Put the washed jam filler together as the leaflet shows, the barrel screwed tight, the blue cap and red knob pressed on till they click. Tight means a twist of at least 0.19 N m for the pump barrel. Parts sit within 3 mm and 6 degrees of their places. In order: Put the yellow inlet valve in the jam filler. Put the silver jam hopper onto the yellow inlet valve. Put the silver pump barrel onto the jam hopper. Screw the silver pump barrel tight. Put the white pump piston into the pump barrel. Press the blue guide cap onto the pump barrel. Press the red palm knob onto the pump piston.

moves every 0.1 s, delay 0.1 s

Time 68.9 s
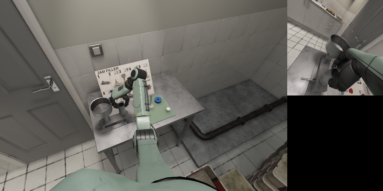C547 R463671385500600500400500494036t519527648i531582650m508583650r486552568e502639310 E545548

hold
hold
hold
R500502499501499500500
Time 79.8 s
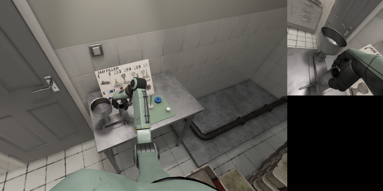C547 R463676385500600499413500549037t518528649i531584650m508584650r487548577e502650296 E545548

R500499500501539500500t503518496i499491498m500491497r500500497
R500499500501538499500t503516497m500491498r500500497
R500499500500536499500t503515497m500492498r500500497
R500499500500536499500t503514497i498492498r500501497
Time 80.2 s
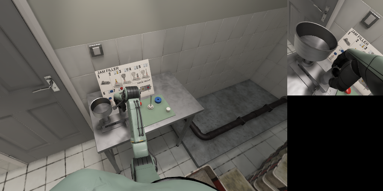C547 R463676385499600499454501589037t519528649i531583650m508584650r487548573e499656285 E545548

R500500500501537499500t503513498i499493499m500493498r500501497
R500500500501537499500t502512498m500494498r500501497
R500499499500537499500t502511498i499494499r500501497
R500500500500537499500m499495499
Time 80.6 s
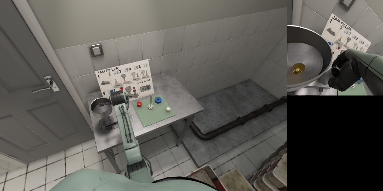C547 R463676385499600500509500600037t519528649i531584650m509584650r487550569e493656283 E545548

R500500500500538499500t501509498i499495499r500501498
R500500500499540499500m500496499r500502499
R500500500499540499500
R500499500500532499500
